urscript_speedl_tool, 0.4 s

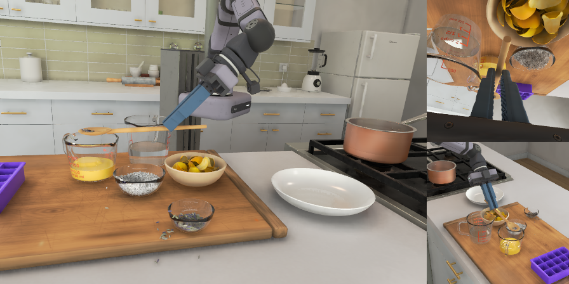R -85 159 687, -67 72 -18, 26 0 -97, 10. Camera 303, 2 27 96, 100 -6 0

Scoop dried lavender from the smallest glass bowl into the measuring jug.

speedl(in_tool([-0.004, 0.005, -0.003, -0.02, 0.04, 0.08]), a=5)
rq_move(255)
